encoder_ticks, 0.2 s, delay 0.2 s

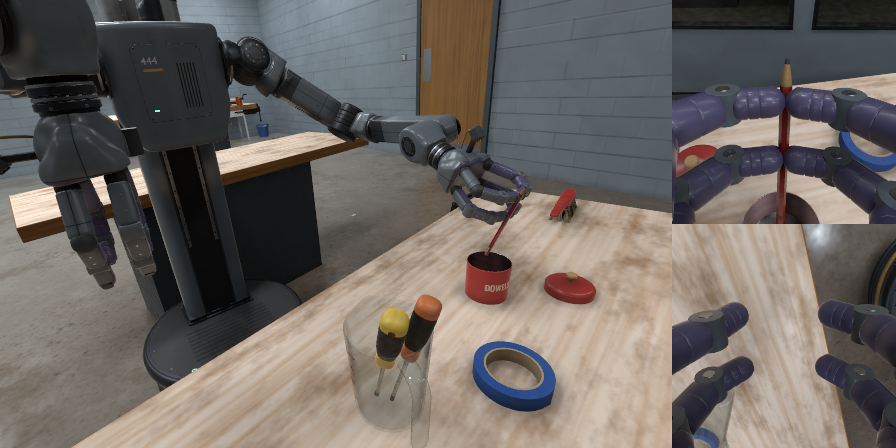R joints 95 48 -95 82 -87 89 38, 662 -211 266, 0 0 -100, -100 7 0, 48, tips 22 -33 176, 22 33 176, -22 33 176, -22 -34 176. L joints 20 51 -17 86 -138 26 -78, 837 392 207, 93 -4 -37, -4 -100 0, 0, tips 22 10 155, 22 -9 156, -22 -10 156, -22 9 156. Torso joints 529. Camera 1136 -190 454, -78 49 -40, 56 82 -8
3127,2596,964,2981,1061,3056,2479,48,22,-33,176,22,33,176,-22,33,176,-22,-34,176,2274,2624,1849,3022,480,2340,1156,0,22,10,155,22,-9,156,-22,-10,156,-22,9,156,529

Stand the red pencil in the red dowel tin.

3127,2596,964,2981,1061,3056,2479,47,22,-33,176,22,33,176,-22,33,176,-22,-33,176,2261,2591,1817,2959,465,2266,1140,0,22,5,153,22,-1,151,-22,0,151,-22,0,151,529
